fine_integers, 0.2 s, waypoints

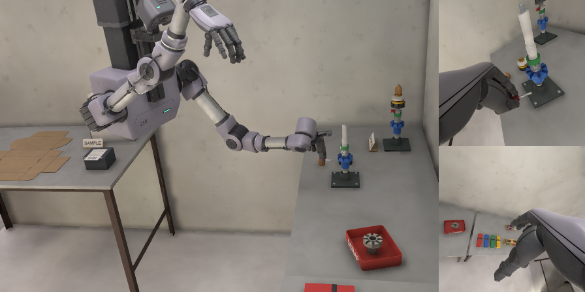R 607 -156 1542, 0 0 -100, 100 0 0, 96, tips 15 -12 123, 26 105 124, 5 106 125, -16 106 122, -40 102 103. L 518 485 893, 18 9 -98, 46 -89 0, 9, tips 15 -34 125, 21 -57 126, 5 -59 125, -12 -41 58, -27 -39 53. Base. Camera 1480 -1123 1912, -62 65 -44, 76 64 -13
60736,-15611,154170,-22214,-22212,-7,9600,1502,-1204,12307,2592,10542,12444,500,10633,12532,-1610,10617,12174,-3972,10202,10319,51760,48459,89317,-29927,-7280,-3068,868,1450,-3422,12493,2124,-5653,12607,500,-5928,12540,-1159,-4129,5785,-2739,-3864,5278,0,0,0

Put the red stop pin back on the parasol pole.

60738,-15598,154159,-22220,-22209,1,9600,1499,-1201,12307,2591,10539,12445,500,10631,12533,-1610,10615,12175,-3972,10200,10320,51104,52065,91961,-29836,-7177,-3435,0,1599,-4393,12239,2025,-4975,12368,500,-5586,12377,-1142,-4084,5849,-2714,-3820,5331,1,3,0
